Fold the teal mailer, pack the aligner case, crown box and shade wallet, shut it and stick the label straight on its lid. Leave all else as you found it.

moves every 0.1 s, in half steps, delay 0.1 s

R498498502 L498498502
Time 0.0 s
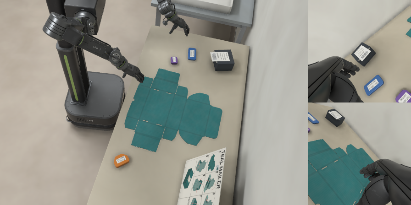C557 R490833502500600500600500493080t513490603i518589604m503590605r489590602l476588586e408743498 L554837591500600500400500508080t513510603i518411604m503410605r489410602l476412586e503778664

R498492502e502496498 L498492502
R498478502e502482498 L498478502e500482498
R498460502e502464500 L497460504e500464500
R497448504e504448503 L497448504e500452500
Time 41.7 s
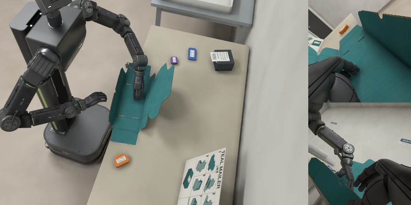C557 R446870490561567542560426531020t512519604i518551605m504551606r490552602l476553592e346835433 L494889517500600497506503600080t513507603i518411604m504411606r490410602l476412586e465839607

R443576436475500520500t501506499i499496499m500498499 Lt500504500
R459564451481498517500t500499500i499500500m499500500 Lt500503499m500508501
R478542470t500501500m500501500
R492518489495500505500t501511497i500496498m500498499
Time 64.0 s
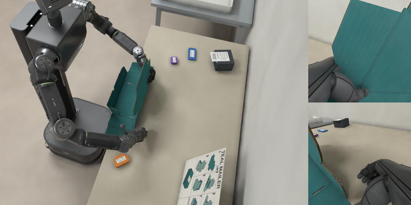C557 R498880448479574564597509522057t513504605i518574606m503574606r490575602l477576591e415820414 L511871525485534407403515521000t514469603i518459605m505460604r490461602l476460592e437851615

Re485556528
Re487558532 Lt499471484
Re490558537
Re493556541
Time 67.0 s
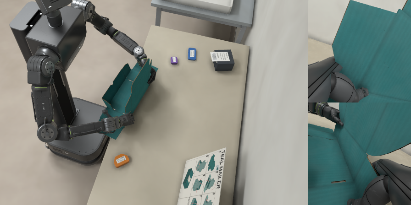C557 R482887469498593538590486541035t513517605i517574605m503557605r490558602l477560592e392840422 L511871524484533407404515522000t514469603i518459605m504460604r489461602l476460592e437851614

R515500535503498494500t500505500m500501500r500496500l500495500
R518500537497506491500t500505500r500496500
R519498544490520486500t499505500l500497500
R521498544483530481500t499504500
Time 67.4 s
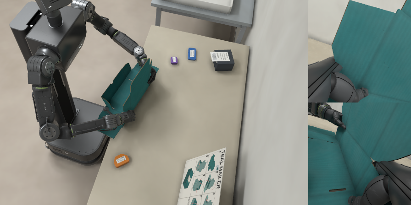C557 R484887474501592538589481542029t513523605i518574605m503556605r490552603l477554592e394843424 L511871524484533407404515522000t514469603i518459605m504460604r489461602l477460592e437851614

R520496540479536477500t500504499i499498500m500498500r500508500l500508500
R512496524486522486500t501515495i499492500m500495499
R502498502498500498500t502526489i499486499m500493497
R492498487507484509500t502529487i500486498m500493497
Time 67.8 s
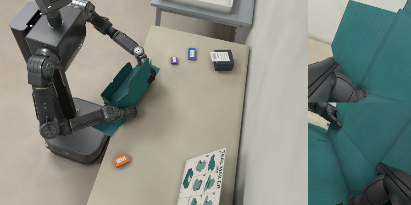C557 R487887480516594530592475529026t514524605i517571605m503555605r490557603l477558592e391848431 L511871525484533407404515522000t513469603i518460605m504460604r489460602l476459592e437851614

R488500474508478513500t502530484i500487498m501494497
R483498465508480513500t496487503i501510501m500505502r500498500l500497500 Li497519489r502507497
R482498459506482511500t494476506i501496501m500508503l500498500
R481498456504488511500t493468507i501494501m500510503r500500499l499500500
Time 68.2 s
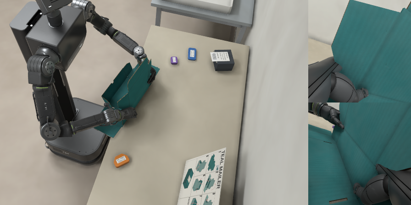C557 R485887478506593536590480537000t518544598i517563605m504549602r490559603l477560592e394843425 L511871525484533407404515522000t513469603i518460605m504460604r490460603l477459592e437851614

R484498461504494513500t498485502i500489500m500505501l500501500
R486498463504498513500i500495499m500505500r500504500l500504500
R488496464504500513500t501504500i500493499m500501500r500501500l500501500
R489488466504502513500t501499500i500499499m500504500r500504500l500504500
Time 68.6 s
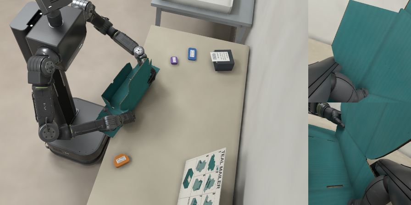C557 R482887471498592538590485541030t512517605i518560606m504559605r490559602l477560592e394839421 L511871524484533407404515522000t513469603i518460605m504460604r490460603l477459592e437851614

R491478468502502511500i500501499l500503500
R494456475i500503499
R495432481501500504500i500504500
R496414485
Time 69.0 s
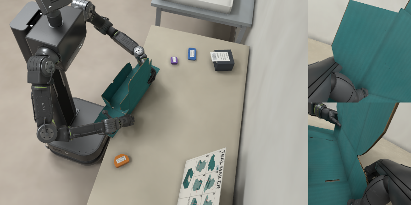C557 R481884466493591540591489540032t513516605i518559605m504562605r490563602l477564592e393836418 L511871524484533407404515522000t513469603i518460605m504460604r490460603l477459592e437851614

R496406487
R497424491i500501500
R499452494
R498480498
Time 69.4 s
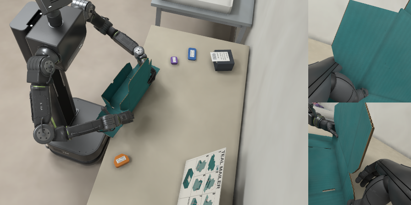C557 R480870463493591540591490540034t513516605i518562605m504562605r490563602l477564592e392831414 L511871524484533407404515522000t513469603i518460605m504460604r490460603l477459592e437851614

hold
hold
hold
Lt497471485i497520488m501511493r501506497
hold
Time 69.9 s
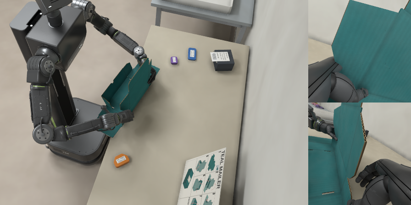C557 R480868463492591540591490540034t513516605i518563605m504562605r490563602l477564592e392830413 L511871524484533407404515522000t513469603i518460605m504460604r490460603l477459592e437851614

R500500502
Lm501509494l503502499
L496510499
hold
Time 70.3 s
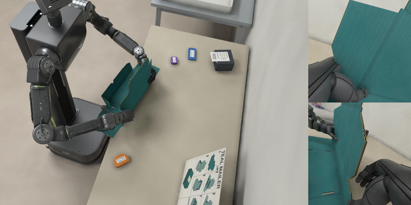C557 R480868463492591540591490540034t513516605i518563605m504562605r490563602l477564592e392830413 L511871524484533407404515522000t513469603i518460605m504460604r490460603l477459592e437851614

Lm500511492l501502499
hold
hold
R498502498504514501500t500498500i500502500m500503500r500502500l500503500
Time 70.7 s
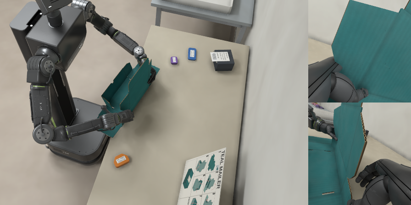C557 R480868463492591540591490540034t513516605i518563605m504562605r490563602l477564592e392830413 L511871524484533407404515522000t513469603i518460605m504460604r490460603l477459592e437851614

R499504496510526504500i500503500r500503500
R497506493514538504500t500496500i500504500m500504500r500504500l500504500
R497508493515542504500t500498500i500502500m500502500r500502500l500502500
R495508493515542504500t500496500i500504500m500504500r500504500l500504500
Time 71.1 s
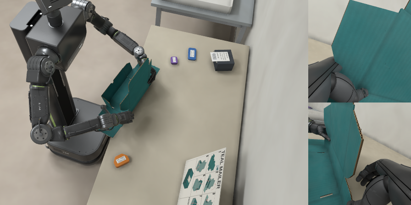C557 R480868463497589546596490526040t512513605i518566605m504566605r490566602l477568592e390830413 L511871524484533407404515522000t513469603i518460605m504460604r490460603l477459592e437851614

R497512495515542504500t500498500i500502500m500502500r500502500l500502500
R500522498514542498500t500495500i500505500m500505500r500505500l500504500
R504536503513542492500t500498500i500502500m500502500r500502500l500501500
R507550505514540486500t500494500i500505500m500505500r500506500l500503500
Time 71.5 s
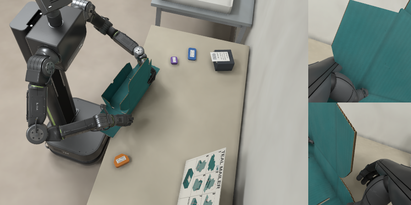C557 R481871462507585553599490502048t512509605i518570605m503570605r490570602l477572592e384831414 L511871524484533407404515522000t513469603i518460605m504460604r490460603l477459592e437851614

R511556508513538484500t500498500i500502500m500502500r500502500
R519550507508526487500t500494500i500506500m500505500r500506500l500503499
R530538503t500497500i500502500m500502500r500502500l500502499
R539522496500502498500t500495500i500505500m500505500r500505500l500505498
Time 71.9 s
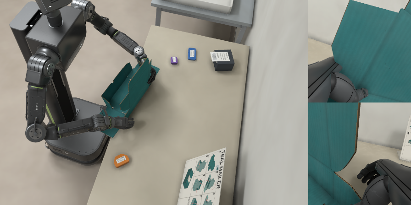C557 R483879463524580555597483483057t512505605i518574605m503574605r490575602l477575592e379839421 L511871524484533407404515522000t513469603i518460605m504460604r490460603l477459592e437851614

R544510489500492500500i500502500m500503500r500502500l500502500
R547504487500488500500t500496500i500504500m500504500r500504500l500502499
R547500485500484500500l500502499
R549498485500484500500t500496500i500504500m500504500r500504500l500504498 Lt498472486i497521488m501510494
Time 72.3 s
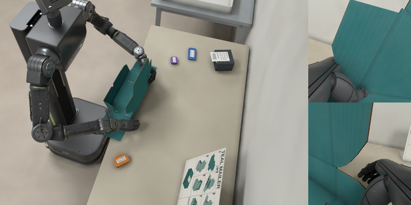C557 R490881462522580556598483487065t512500605i518578605m503578605r490579602l477578590e386840421 L511871524484533407404515522000t513469603i518459605m504460604r491461603l477460591e437851614

R549496487500482500500l500502499
R548496489500482500500t500496500i500504500m500504500r500504500l500502499
R550496492498482500500m500503500
R550496492498482500500t501497500i500503500m500503500r500503500l500502499
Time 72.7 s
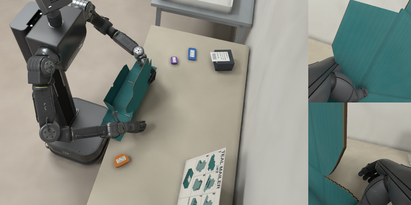C557 R498881460516580558599483496075t512495605i518583605m503582605r490583602l477581589e396838420 L511871524485533407403515521000t513469603i518459605m503460604r491461603l478460591e437851614

R547498495500484500500t501498500m500502500r500502500 Li497522487l499500500
R535498497500488500500t501498500
R514498498500494498500t500498500i499502500m500502500r500502500l500502500
R485498496497498495500
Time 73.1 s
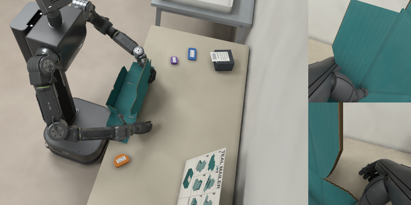C557 R505881459511580560598483505080t513492604i518585605m503585605r490585602l477583588e405838423 L512871524485533407403515521000t513468603i518459605m503460604r491461603l477460591e437851614

R459500493495500491500t500499500i500502500m500503500r500502500l500502499
R441504491494502489500t500499500l499502499
R433508491492502487500i500501500r500502500l499503499
R430512493490502486500
